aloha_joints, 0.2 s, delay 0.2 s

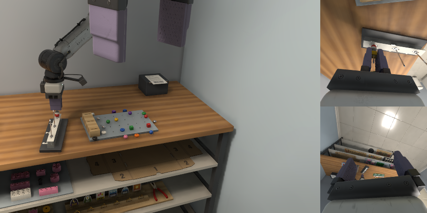R joints 76 21 -70 72 -107 99 -133, 632 -125 528, 0 0 -100, 0 -100 0, 94. L joints -19 43 -80 104 -15 -59 -42, -61 205 88, 0 0 -100, 74 -68 0, 13. Torso joints 655. Base. Camera 855 -385 610, -54 73 -43, 78 62 8
[-0.335, 0.755, -1.401, 1.808, -0.256, -1.037, -0.735, 0.14, 1.329, 0.369, -1.230, 1.260, -1.866, 1.735, -2.314, 1.00, 0.655, 0.000, 0.000, 0.000]

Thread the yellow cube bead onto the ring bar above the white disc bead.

[-0.332, 0.743, -1.400, 1.777, -0.255, -1.017, -0.733, 0.30, 1.329, 0.369, -1.230, 1.260, -1.866, 1.735, -2.314, 1.00, 0.655, 0.000, 0.000, 0.000]
